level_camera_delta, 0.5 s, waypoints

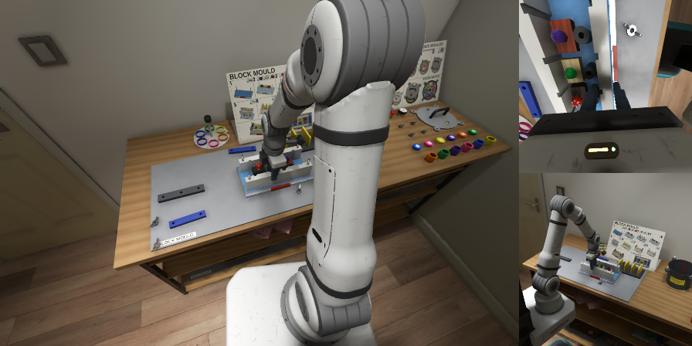R 46 592 481, 0 100 0, 31 0 -95, 29. Base. Camera 678, 0 77 63, 100 0 0

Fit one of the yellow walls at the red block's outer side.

R511440539500468500491 B500500500
